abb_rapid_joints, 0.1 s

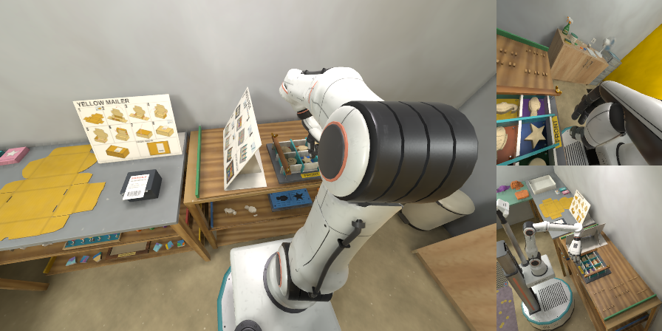R joints 11 3 108 -69 111 89, 426 -209 163, -4 -2 -100, -65 -76 4, 13, tips 21 49 177, 33 84 178, 9 84 178, -14 57 94, -31 55 84. Torso joints 389. Base. Camera 17 143 652, 64 -10 -77, -16 -99 0
MoveAbsJ [11.1,2.8,108.3,-69.2,110.9,89.0], vmax, fine, tool0;
g_MoveTo 13.5;
Set_thumb [21.2,49.0,177.0];
Set_index [33.3,83.6,178.0];
Set_middle [9.4,83.8,178.2];
Set_ring [-14.4,57.3,93.5];
Set_little [-30.7,55.4,84.4];
Set_torso [389.4];
Set_base [0.0,0.0,0.0];

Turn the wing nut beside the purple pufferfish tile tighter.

MoveAbsJ [11.4,-3.8,115.8,-69.0,96.5,83.7], vmax, fine, tool0;
g_MoveTo 13.6;
Set_thumb [21.0,49.4,177.2];
Set_index [33.3,83.8,178.0];
Set_middle [8.8,83.0,177.6];
Set_ring [-14.6,57.3,93.1];
Set_little [-29.9,55.4,83.7];
